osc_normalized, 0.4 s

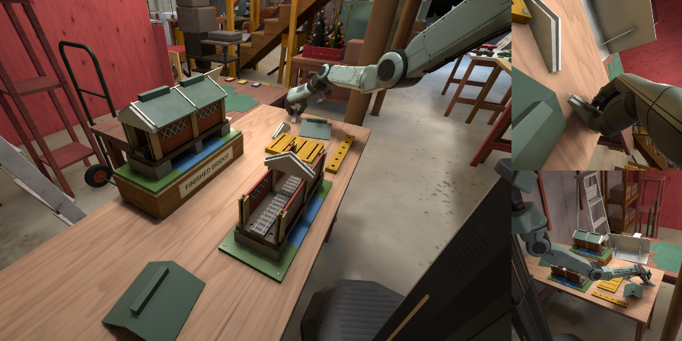R 768 333 38, 45 -10 -89, 22 98 0, 14, tips 19 39 149, 31 73 150, 8 72 150, -13 48 79. Base. Camera -385 478 508, 81 4 -59, 6 -100 2

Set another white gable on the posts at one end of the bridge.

[0.000, 0.000, 0.032, 0.000, 0.000, 0.000, 1.00, 0.001, 0.017, -0.002, 0.000, -0.014, -0.001, 0.000, -0.009, -0.002, 0.000, 0.001, -0.022, 0.000, 0.000, 0.000]
